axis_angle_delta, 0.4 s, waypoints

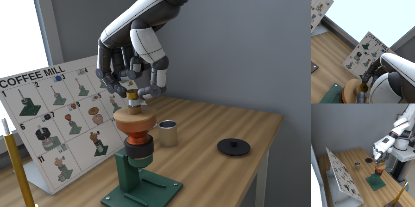R 565 257 1011, 1 0 -100, 99 13 1, 14, tips 25 40 154, 26 89 157, 9 63 99, -14 59 88, -31 58 79. Base. Camera 231 577 1168, 62 -70 -35, -77 -64 -8

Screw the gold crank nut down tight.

position: 0.0 0.0 0.0; rotation: -0.89 0.42 -0.19 0.1; gripper: 0.7; thumb: -1.7 0.6 0.0; index: 1.5 -0.6 0.0; middle: 0.0 0.0 -0.1; ring: 0.0 0.0 0.0; little: 0.0 0.0 0.0
base: 0.0 0.0 0.0
